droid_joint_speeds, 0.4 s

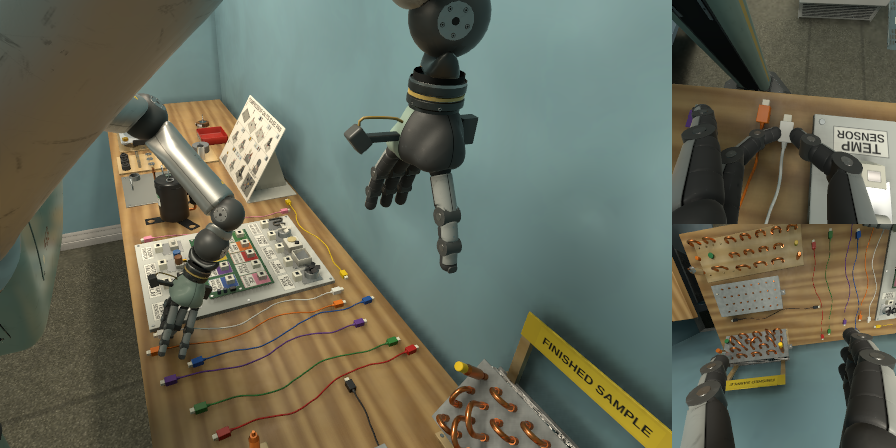R joints 141 20 -127 94 -72 46 65, 541 -147 522, 0 0 -100, 0 100 0, 126, tips 0 -75 145, 23 74 147, 0 74 147, -23 74 147. L joints 54 56 -102 101 -71 1 47, 215 294 33, -55 -12 -83, -10 99 -8, 8, tips 0 15 143, 23 -86 142, 0 -10 146, -23 -86 142. Torso joints 927. Base. Camera 262 -538 807, 34 78 -53, 92 -38 5

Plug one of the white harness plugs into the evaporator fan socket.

[0.00, 0.00, 0.00, 0.00, 0.00, 0.00, 0.00, 0.00, 0.000, 0.000, 0.000, 0.000, 0.000, 0.000, 0.000, 0.000, 0.000, 0.000, 0.000, 0.000, 0.25, 0.57, 0.22, 0.82, 0.04, -0.45, 0.17, 1.00, 0.000, 0.044, 0.044, 0.000, 0.013, 0.011, 0.000, -0.043, 0.080, 0.000, 0.013, 0.011, 0.000, 0.000, 0.000, 0.000]
